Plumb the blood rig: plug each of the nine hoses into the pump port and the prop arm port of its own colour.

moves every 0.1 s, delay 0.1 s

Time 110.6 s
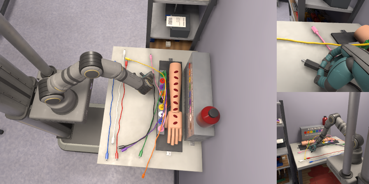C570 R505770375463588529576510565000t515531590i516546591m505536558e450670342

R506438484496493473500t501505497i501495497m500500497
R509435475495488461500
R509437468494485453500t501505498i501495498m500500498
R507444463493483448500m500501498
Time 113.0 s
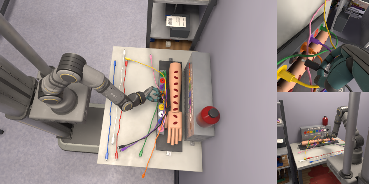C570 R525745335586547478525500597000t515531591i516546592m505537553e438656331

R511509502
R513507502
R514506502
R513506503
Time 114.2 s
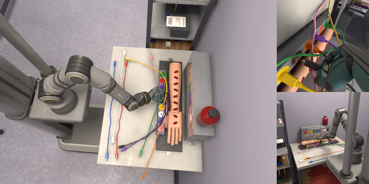C570 R532749336586547478525500597000t515531591i516546591m505537553e444660332

R498502497505500498500
R497505496508500497500
R497507495509500498500
R499506497505500499500
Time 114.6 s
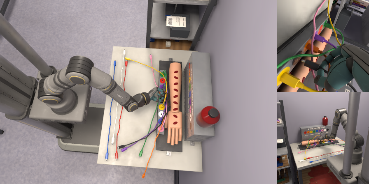C570 R531750335586547480524496597000t515531591i516546592m505537553e444661331

R500506499
R500505500
R500505500
R500504501
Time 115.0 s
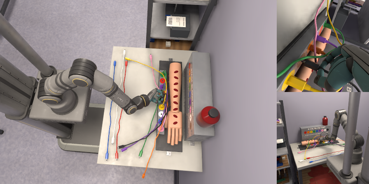C570 R531752335587547482524491597000t515531591i516546591m505537553e446663330

Rt501506497i501495497
Rt501507497i501493497
Rt501508496i501492496
Rt502509495
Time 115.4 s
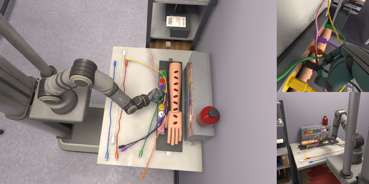C570 R531753335587546482524491597000t514531590i516546591m505537553e447664330

Rt502510495i502491495
Rt503511494i502490494
R499503499t504517489i504484489
R499506498t505524482i505479482
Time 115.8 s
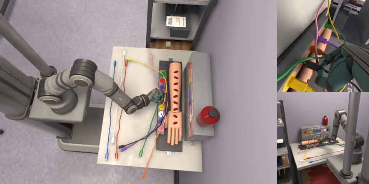C570 R531753335587546482524491597000t513531590i516546591m505537553e447664330

R499508498t505524481i505478481
R499511497t506524481
R499513496
R498513495
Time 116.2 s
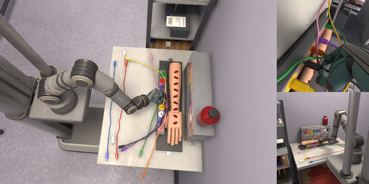C570 R531754336587546483524491597000t513533590i516546591m505537553e447664330

R498513495
hold
R499508497
R499506498
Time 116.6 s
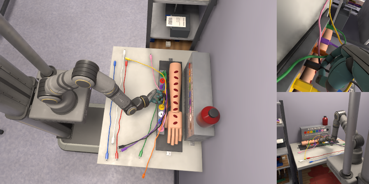C570 R531755335587546483524490597000t513533590i516546591m505537553e448666329

R499504499
R500501500
R500500500
hold
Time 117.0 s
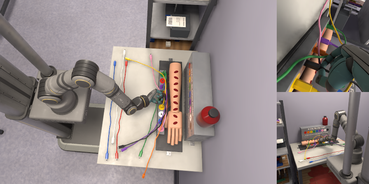C570 R531755335587546483524491597000t513533590i516546591m505537553e448665330

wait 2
Rt505522484i505479483
Rt504512492i503489492m500499504
Rt502499499i500501499m500500505
Rt502494501i499506500m500499508
R500500500t502493501i499507501m500500506
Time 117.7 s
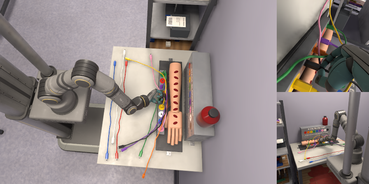C570 R531755335587547482524491597000t514532590i515547591m505537557e448665330

Rt501494501i499506501
Rt501495500
Rt500499500m500500501
R495497501t500501500
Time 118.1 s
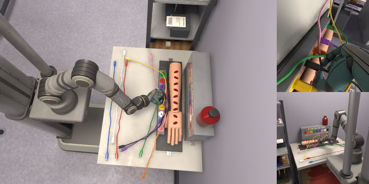C570 R531755335587547482524491597007t515525590i515554592m505537562e448665330

R486492502i500499500
R481483503502502501500
R481472503506506502500
R485459506513512505500
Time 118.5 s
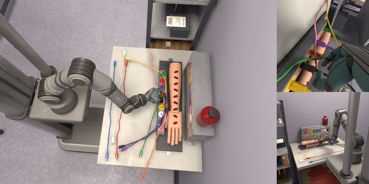C570 R527752336586547482525491596006t515526591i515553592m505536562e445662330

R489447511522519509500
R489447523530524515500
R487459537536526520500
R482479553539524524500
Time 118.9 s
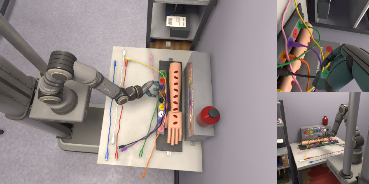C570 R522736341576561478547472584006t515526591i515553592m505536562e431651331

R478496563538521525500
R472509566535519526500
R466518563532517528500
R459524556531518531500
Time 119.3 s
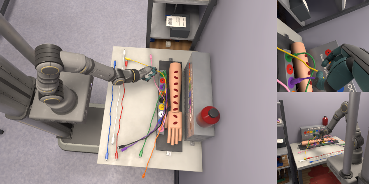C570 R514735361551586494575460553006t515526591i515553592m505536562e422647334

R452527548531519534500
R447531540530521535500
R443535532529523534500
R444539525527523532500
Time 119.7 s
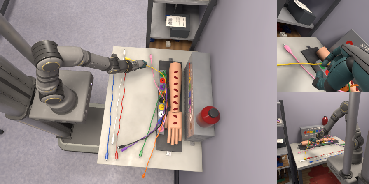C570 R497745378517597519595479522006t515526591i515553592m505536562e420646337

R447541519526523528500
R458540517520519522500
R472538516513512513500
R486530514506506506500
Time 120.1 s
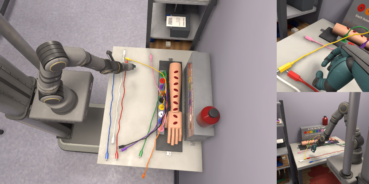C570 R480758386496590544600507496006t515526591i515553592m505536562e424648338

R495518508
hold
hold
hold
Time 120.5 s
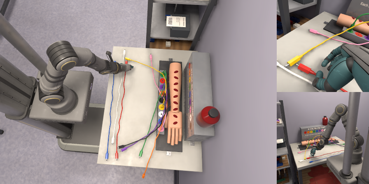C570 R477764390495588547599510493006t515526591i515553592m505536562e430652340

R500507504501499501500
R500515507
R500518509
R500517508
R500513507
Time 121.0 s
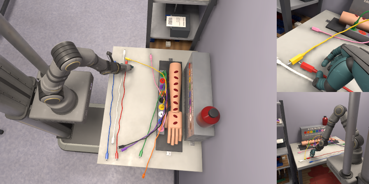C570 R477768392494588548599511494006t515526591i515553592m505536562e434654342

R499511505
hold
R500503501
hold
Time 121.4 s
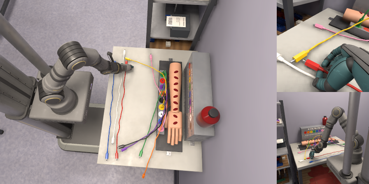C570 R477771394494588548599510494005t515526591i515552591m505536562e437657344

Ri500500501
R499502500
R499502500500499501500
hold
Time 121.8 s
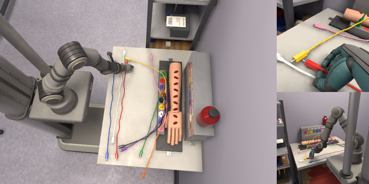C570 R477772394494588548599510493005t515526591i515552591m505536562e437657344

hold
Ri499501502
Rt500504500i500496501
hold
Rt500504500i501496501
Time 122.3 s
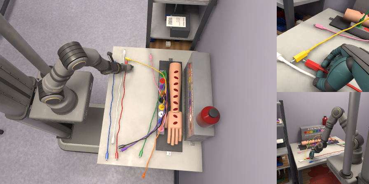C570 R477771394494588548599510494003t515528591i515550591m505536562e438657344

Rt500504500i501496501
Rt500499500i500500501
Rt500504497i500497498m500500499
Rt501509495i501493496m500500497
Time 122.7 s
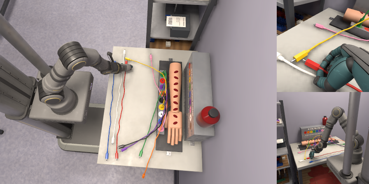C570 R477772394493588548599511494000t515529591i516547591m505536562e438657344

Rt501512494i502490494
R500492499499500499500t501511495i502491495m500500497
R500477499497500498500t501510495m500500497
R503460499493499492500
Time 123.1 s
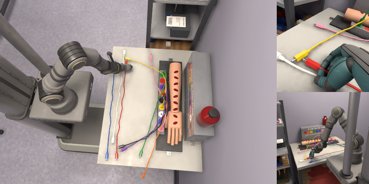C570 R477771394494588547599510494000t515531590i516546590m505537559e437657344

R506447498487498484500t500507497i501494498m500500497
R512441498480496473500t500504498i500496499
R518438496473495463500i501496498m500500497
R526442492468492458500t501506497i501494497
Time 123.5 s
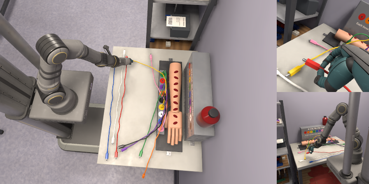C570 R480754393511594533599490497000t515531590i516546591m506537556e422649345

R534447486463489458500t501508496i501493496m500500498
R542455480460484462500t501509496i502492496m500501498
R547464476456479468500t501510495i502491495
R549475471454475476500t502511494i502490494
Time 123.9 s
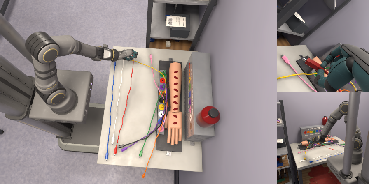C570 R492737388551586500584450524000t515531590i517546591m506537553e415646346

R549486468452472483500t501511494
R547497466452470488500
R546507465452468489500
R547516467456468490500
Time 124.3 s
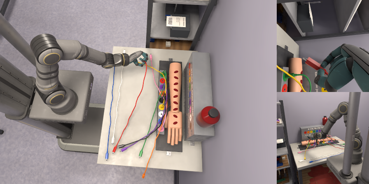C570 R509732377571567477558462572000t514531590i516545591m506538553e418647344

R548525470461470491500
R545532477471477494500
R539536484481485497500
R533535491
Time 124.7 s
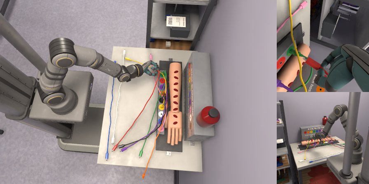C570 R525739367584549477529495596000t514531590i516545591m506538553e430652344

R529531496
R522522498
R513512499
Rt501507497i501493497
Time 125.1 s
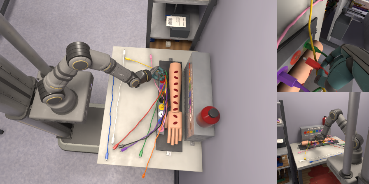C570 R534749366585548478525500597000t514531590i516545591m506538553e441661346

R501501499t501504498i501496498
hold
Rt501505498
hold
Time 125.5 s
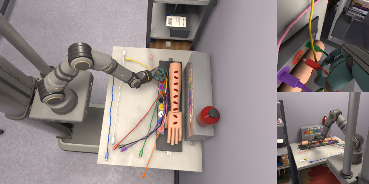C570 R535750366585548478525500597000t515531590i516546592m506538553e443662346

hold
R499501497504499498500
R498503495508499497500
R498505494508499497500
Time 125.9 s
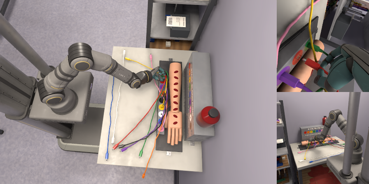C570 R535750366586547479525498597000t515531590i516546592m506538553e443663346

R499506496
R500506498
R500506500
R499505501
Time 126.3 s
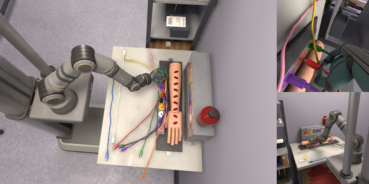C570 R534752365587547482524492597000t515531590i516546592m506538553e445664345

R497504503
R496503503t501506497i501494497
Rt501507497
Rt501508496i501492496
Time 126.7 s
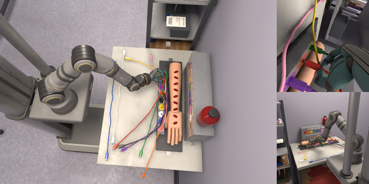C570 R534753365587546483524491597000t514531590i516546592m506538553e445665345

Rt502509495i501491495
Rt502510495
Rt502511494i502490494
R500502499t502511494
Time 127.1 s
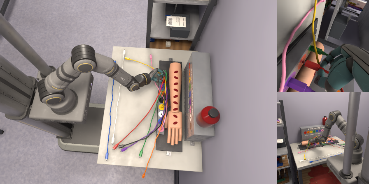C570 R534753366587546483524491597000t514531590i516546592m506538553e445665345

hold
hold
hold
R500505499
R499507498t503517490i503484489m500500501
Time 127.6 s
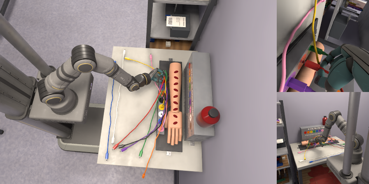C570 R534753365587546483524491597000t514531590i516546592m506538553e445665345

R499510497t505524482i505478481
R499511496t505525481
R499512496
R499514496t506524481i506477480m500500499
